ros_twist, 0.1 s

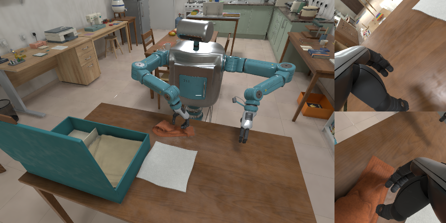R 506 -6 875, 4 -32 -95, -10 94 -32, 38, tips 15 21 124, 21 73 125, 4 74 125. L 528 348 902, 0 0 -100, -100 0 0, 64, tips 15 -7 124, 21 -86 125, 4 -86 126. Base. Camera 1305 206 1592, -75 -26 -60, -31 95 -2

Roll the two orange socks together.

right_twist: {linear: {x: 0.000, y: -0.036, z: 0.055}, angular: {x: 0.54, y: 0.07, z: 0.01}}
right_gripper: {position: 0.042}
right_thumb: {thumb_x: 0.000, thumb_y: 0.000, thumb_z: 0.000}
right_index: {index_x: 0.000, index_y: 0.010, index_z: 0.000}
right_middle: {middle_x: 0.000, middle_y: 0.000, middle_z: 0.000}
left_twist: {linear: {x: 0.000, y: 0.000, z: 0.000}, angular: {x: 0.00, y: 0.00, z: 0.00}}
left_gripper: {position: 0.064}
left_thumb: {thumb_x: 0.000, thumb_y: 0.000, thumb_z: 0.000}
left_index: {index_x: 0.000, index_y: 0.000, index_z: 0.000}
left_middle: {middle_x: 0.000, middle_y: 0.000, middle_z: 0.000}
cmd_vel: {linear: {x: 0.000, y: 0.000}, angular: {z: 0.00}}
